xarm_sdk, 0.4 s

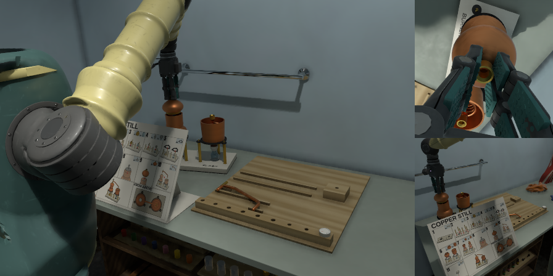R 813 232 1059, 0 0 -100, 95 32 0, 16. Camera -267 -781 1397, 74 58 -34, 60 -80 -6
arm.set_servo_cartesian([813.3, 231.6, 1058.8, 180.0, 0.1, 108.7])
arm.set_gripper_position(121)

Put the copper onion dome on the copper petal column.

arm.set_servo_cartesian([813.2, 231.7, 1051.6, 180.0, 0.1, 108.7])
arm.set_gripper_position(4)
